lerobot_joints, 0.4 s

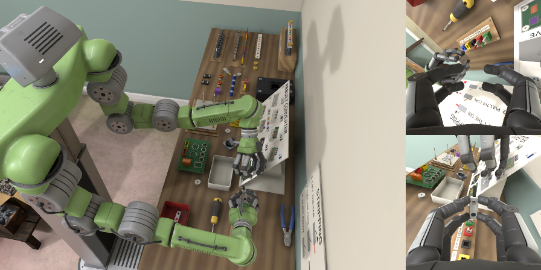R joints 2 14 70 1 101 -108 12, 595 19 984, 1 92 -40, 96 11 27, 10, tips 19 -11 146, 18 15 146, -18 13 146, -18 -14 146. L joints 5 6 80 24 83 -122 -78, 607 85 1023, 16 -63 -76, 60 67 -43, 32, tips 18 24 131, 18 -24 131, -18 -24 130, -18 24 131. Torso joints 712. Base. Camera 532 -526 1990, -10 62 -78, 99 17 0
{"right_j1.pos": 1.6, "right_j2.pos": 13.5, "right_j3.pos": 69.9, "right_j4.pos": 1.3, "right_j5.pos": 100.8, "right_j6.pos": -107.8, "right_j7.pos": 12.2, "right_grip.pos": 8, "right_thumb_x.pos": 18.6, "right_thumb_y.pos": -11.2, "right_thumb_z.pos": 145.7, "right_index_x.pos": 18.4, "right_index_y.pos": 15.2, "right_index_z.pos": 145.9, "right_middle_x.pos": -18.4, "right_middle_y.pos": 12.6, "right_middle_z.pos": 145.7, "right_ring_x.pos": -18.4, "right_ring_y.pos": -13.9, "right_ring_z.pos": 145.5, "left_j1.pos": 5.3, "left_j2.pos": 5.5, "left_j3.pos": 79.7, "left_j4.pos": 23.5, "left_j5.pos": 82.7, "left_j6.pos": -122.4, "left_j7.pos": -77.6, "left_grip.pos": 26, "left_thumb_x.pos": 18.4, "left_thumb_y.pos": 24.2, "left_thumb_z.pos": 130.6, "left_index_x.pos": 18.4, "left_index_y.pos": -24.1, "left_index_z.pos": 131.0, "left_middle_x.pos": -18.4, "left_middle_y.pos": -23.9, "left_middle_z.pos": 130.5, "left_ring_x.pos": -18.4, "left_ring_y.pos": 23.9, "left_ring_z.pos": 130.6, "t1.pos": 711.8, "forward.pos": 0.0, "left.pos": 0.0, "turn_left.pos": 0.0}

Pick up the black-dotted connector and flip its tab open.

{"right_j1.pos": 2.3, "right_j2.pos": 19.3, "right_j3.pos": 58.5, "right_j4.pos": 1.3, "right_j5.pos": 103.0, "right_j6.pos": -105.7, "right_j7.pos": 18.4, "right_grip.pos": 0, "right_thumb_x.pos": 18.5, "right_thumb_y.pos": 11.8, "right_thumb_z.pos": 132.3, "right_index_x.pos": 18.4, "right_index_y.pos": -19.8, "right_index_z.pos": 125.8, "right_middle_x.pos": -18.4, "right_middle_y.pos": -21.4, "right_middle_z.pos": 125.7, "right_ring_x.pos": -18.4, "right_ring_y.pos": 19.8, "right_ring_z.pos": 125.5, "left_j1.pos": -6.1, "left_j2.pos": 13.0, "left_j3.pos": 72.0, "left_j4.pos": 24.6, "left_j5.pos": 63.3, "left_j6.pos": -114.9, "left_j7.pos": -72.6, "left_grip.pos": 26, "left_thumb_x.pos": 18.4, "left_thumb_y.pos": 23.9, "left_thumb_z.pos": 131.3, "left_index_x.pos": 18.4, "left_index_y.pos": -23.6, "left_index_z.pos": 131.0, "left_middle_x.pos": -18.4, "left_middle_y.pos": -24.3, "left_middle_z.pos": 130.5, "left_ring_x.pos": -18.4, "left_ring_y.pos": 23.8, "left_ring_z.pos": 130.6, "t1.pos": 711.8, "forward.pos": 0.0, "left.pos": -0.1, "turn_left.pos": 0.0}
